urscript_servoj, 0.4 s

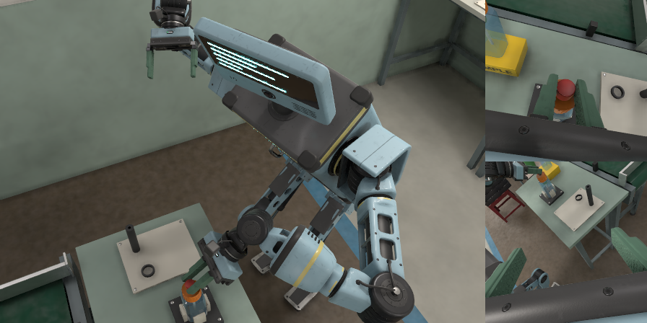R joints 62 88 38 133 -49 82 21, 316 -279 366, 52 60 -60, 68 -72 -13, 110. L joints 119 49 -72 123 -130 75 59, 594 165 163, 74 -21 -64, -26 -97 1, 22. Torso joints 270. Base. Camera 822 595 1109, -44 -50 -74, -76 65 1
servoj([1.0793, 1.5354, 0.6682, 2.3166, -0.8560, 1.4239, 0.3731]) # right
rq_move(0) # right
servoj([2.0686, 0.8613, -1.2653, 2.1453, -2.2637, 1.3056, 1.0334]) # left
rq_move(203) # left
set_torso([0.270])
set_base([0.000, 0.000, 0.0000])

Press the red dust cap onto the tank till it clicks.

servoj([1.0778, 1.5366, 0.6667, 2.3158, -0.8569, 1.4222, 0.3713]) # right
servoj([2.0812, 0.8598, -1.2879, 2.1391, -2.2541, 1.2998, 1.0375]) # left
rq_move(254) # left
